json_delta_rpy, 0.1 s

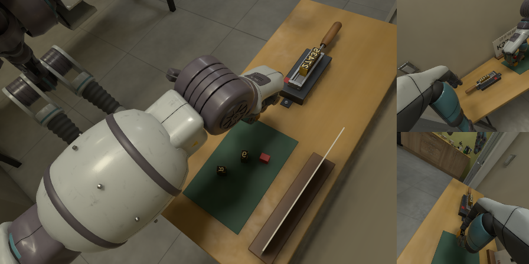R 684 219 70, -2 2 -100, 13 99 2, 4, tips 21 40 152, 24 75 155, 9 53 83. L 538 526 253, 0 0 -100, -100 0 0, 119, tips 21 14 152, 30 -128 154, 6 -130 154. Camera 851 -45 582, -41 26 -87, 76 62 -18

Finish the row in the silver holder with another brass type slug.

{"right": {"position": {"x": 1.5, "y": 12.5, "z": 6.9}, "rotation": {"roll": 0.2, "pitch": -0.2, "yaw": -7.2}, "grip": 0.00}, "left": {"position": {"x": 0.1, "y": 0.0, "z": 0.0}}}
